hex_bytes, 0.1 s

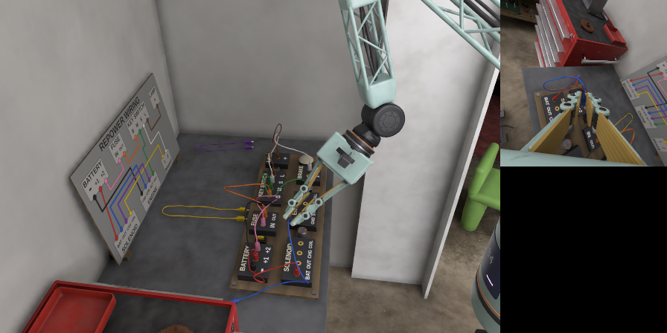R 73 816 839, -66 70 -27, -68 -42 60, 13. Base. Camera 1027, -3 61 79, 100 6 0

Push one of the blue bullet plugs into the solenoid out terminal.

7CD7AA8047BF8A28DEFFF800800800
